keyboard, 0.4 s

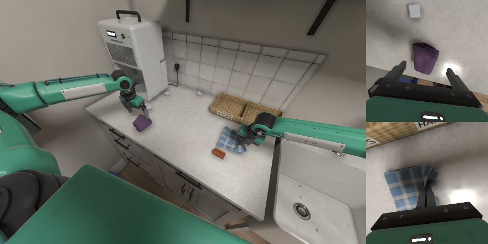R 316 556 386, 0 96 27, 84 14 -52, 2. L -248 467 514, 6 99 10, 90 -1 -43, 108. Base. Head 22 46. Camera 575, 0 72 69, 100 0 0

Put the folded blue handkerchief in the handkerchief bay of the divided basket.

R> r1 w1 k2 z15
